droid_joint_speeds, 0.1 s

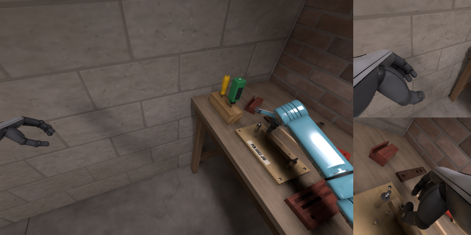R joints 36 33 -23 82 6 -76 62, 584 -413 927, 12 -1 -99, 69 -72 9, 9, tips 18 30 106, 18 64 107, 6 44 74. L joints -2 49 25 101 79 -66 19, 449 428 1031, 16 -62 -77, -97 -24 0, 34, tips 15 -22 124, 21 -71 125, 4 -72 125. Torso joints 384. Base. Head 0 45. Camera 125 0 1443, 71 0 -70, 0 -100 0

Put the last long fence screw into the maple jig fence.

[0.27, 0.36, 0.21, -0.17, 0.82, 0.33, -0.94, 0.89, 0.000, 0.000, 0.000, 0.000, 0.000, 0.000, 0.000, 0.000, 0.000, 0.00, 0.00, 0.00, 0.00, 0.00, 0.00, 0.00, 0.64, 0.000, 0.000, 0.000, 0.000, 0.000, 0.000, 0.000, 0.000, 0.000, 0.000, 0.000, 0.000, 0.00, 0.00, 0.00]
